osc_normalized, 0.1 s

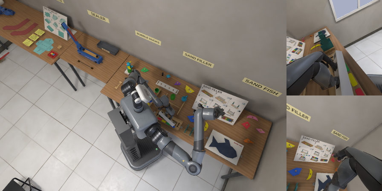R 492 -290 520, 0 0 -100, 100 0 0, 96, tips 17 -13 122, 29 106 123, 6 107 125, -18 107 121. L 335 -11 73, -23 -2 -97, -49 87 10, 7, tips 15 -30 123, 25 -63 124, 6 -45 63, -14 -43 57. Base. Camera -134 -493 1798, 20 42 -89, 86 -50 -5

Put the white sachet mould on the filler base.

[0.000, 0.000, 0.000, 0.000, 0.000, 0.000, -1.00, 0.000, 0.000, 0.000, 0.000, 0.000, 0.000, 0.000, 0.000, 0.000, 0.000, 0.000, 0.000, 0.006, 0.001, -0.003, 0.038, -0.092, 0.013, 1.00, 0.000, 0.000, 0.000, 0.000, 0.000, 0.000, 0.000, 0.000, 0.000, 0.000, 0.000, 0.000, 0.000, 0.000, 0.000]
